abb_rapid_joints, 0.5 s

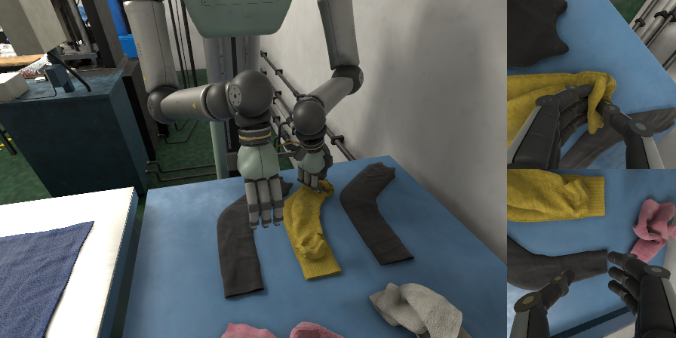R joints 15 2 -31 104 -1 -100 32, 546 -46 980, 32 0 -95, 95 -1 32, 46, tips 0 -32 145, 23 31 147, 0 31 147, -23 31 147. L joints 7 21 -47 108 30 -114 -43, 375 164 872, -8 26 -96, -50 82 27, 5, tips 0 14 145, 23 -7 146, 0 -9 147, -23 -8 146. Torso joints 888. Base. Camera 898 -130 1378, -77 15 -62, 21 98 -2
T_ROB_R: MoveAbsJ [15.1,1.8,-30.6,103.9,-0.9,-99.7,32.3], vmax, fine, tool0;
T_ROB_R: g_MoveTo 45.8;
T_ROB_R: Set_thumb [0.0,-32.0,145.3];
T_ROB_R: Set_index [23.0,30.8,146.8];
T_ROB_R: Set_middle [0.0,31.4,146.6];
T_ROB_R: Set_ring [-23.0,30.7,146.6];
T_ROB_L: MoveAbsJ [7.0,21.0,-47.3,107.5,30.3,-114.2,-43.1], vmax, fine, tool0;
T_ROB_L: g_MoveTo 5.1;
T_ROB_L: Set_thumb [0.0,13.5,144.8];
T_ROB_L: Set_index [23.0,-7.5,146.3];
T_ROB_L: Set_middle [0.0,-9.3,146.9];
T_ROB_L: Set_ring [-23.0,-8.2,146.4];
Set_torso [887.9];
Set_base [0.0,0.0,0.0];

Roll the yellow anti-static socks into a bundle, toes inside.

T_ROB_R: g_MoveTo 46.2;
T_ROB_R: Set_thumb [0.0,-32.5,145.4];
T_ROB_R: Set_index [23.0,30.7,146.6];
T_ROB_R: Set_middle [0.0,31.8,145.9];
T_ROB_R: Set_ring [-23.0,30.8,146.5];
T_ROB_L: MoveAbsJ [7.6,20.2,-47.8,106.0,30.0,-114.2,-42.8], vmax, fine, tool0;
T_ROB_L: g_MoveTo 2.3;
T_ROB_L: Set_thumb [0.0,12.1,143.8];
T_ROB_L: Set_middle [0.0,-8.1,145.7];
T_ROB_L: Set_ring [-23.0,-8.3,146.0];
Set_base [0.2,-0.2,0.0];
